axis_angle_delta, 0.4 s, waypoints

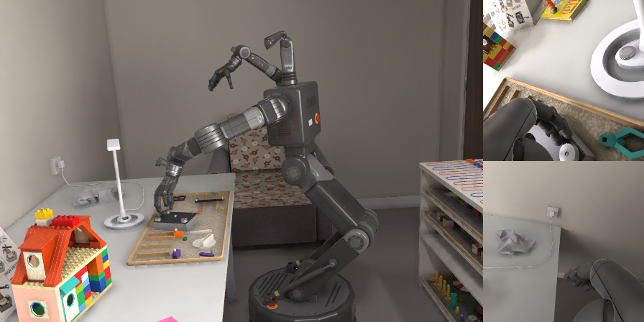R 462 -226 478, -5 41 -91, 99 12 0, 96, tips 15 -12 123, 21 106 124, 4 106 125, -13 107 122, -28 104 102. L 407 464 57, -6 -7 -100, -18 -98 8, 35, tips 15 -22 124, 24 -72 125, 6 -72 125, -10 -40 66, -21 -39 59. Base. Camera -648 1992 696, 41 -88 -24, -91 -40 -7

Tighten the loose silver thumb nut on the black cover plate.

right position: 0.0 0.0 0.0; rotation: 0.93 0.21 0.30 0.1
left position: 0.0 0.0 0.0; rotation: -0.03 0.45 0.89 1.7; gripper: 2.9; thumb: 0.0 -0.4 0.0; index: -0.1 0.5 0.0; middle: 0.0 0.4 0.0; ring: 0.0 0.0 0.0; little: 0.0 0.0 0.0
base: 0.0 0.0 0.0
